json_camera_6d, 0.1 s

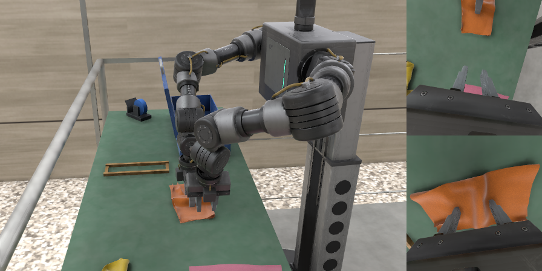R -46 212 1401, 0 91 41, 23 40 -89, 66. L 9 195 1126, -4 72 70, 99 -4 10, 30. Base. Camera 786, 0 -91 -41
{"right": {"position": [-0.046, 0.212, 1.401], "rotation": [0.973, -0.094, 0.210, 0.230, 0.401, -0.887], "gripper": 0.066}, "left": {"position": [0.009, 0.195, 1.126], "rotation": [-0.102, -0.696, 0.711, 0.994, -0.042, 0.101], "gripper": 0.030}, "base": [0.000, 0.000, 0.000]}

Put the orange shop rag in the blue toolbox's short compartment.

{"right": {"position": [-0.046, 0.213, 1.402], "rotation": [0.973, -0.094, 0.209, 0.229, 0.401, -0.887], "gripper": 0.066}, "left": {"position": [0.008, 0.195, 1.126], "rotation": [-0.102, -0.696, 0.711, 0.994, -0.042, 0.101], "gripper": 0.030}, "base": [0.000, 0.000, 0.000]}
